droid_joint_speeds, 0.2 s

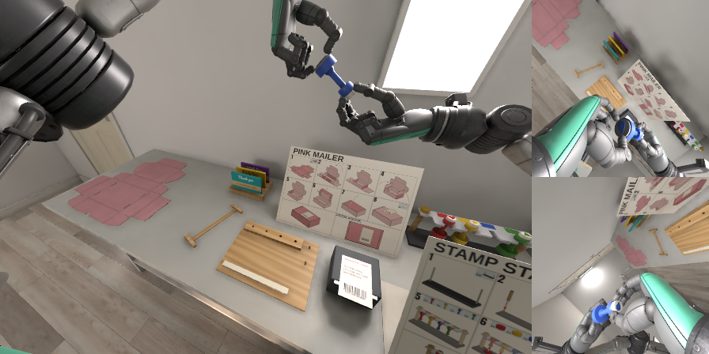R joints 58 58 -39 106 137 -42 115, 518 -93 492, 13 81 58, 33 51 -79, 14, tips 16 31 123, 25 60 125, 7 60 125, -10 43 56, -22 42 51. L joints 122 9 -74 48 106 -107 120, 525 -33 543, -11 -77 -63, -32 -57 76, 17, tips 16 -25 106, 17 -68 106, 7 -45 63, -10 -43 56, -22 -42 51. Torso joints 298. Base. Head 9 31. Camera 121 13 570, 80 13 -58, 15 -99 -1

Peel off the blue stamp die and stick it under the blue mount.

[0.00, 0.00, 0.00, 0.00, 0.00, 0.00, 0.00, 1.00, -0.006, -0.001, 0.003, -0.005, -0.006, 0.001, 0.000, 0.000, 0.000, 0.000, 0.000, 0.000, 0.000, 0.000, 0.000, 0.00, 0.00, 0.00, 0.00, 0.00, 0.00, 0.00, 0.98, 0.000, 0.000, 0.000, 0.000, 0.000, 0.000, 0.000, 0.000, 0.000, 0.000, 0.000, 0.000, 0.000, 0.000, 0.000, 0.000, 0.000, 0.000, 0.00, 0.00, 0.00]
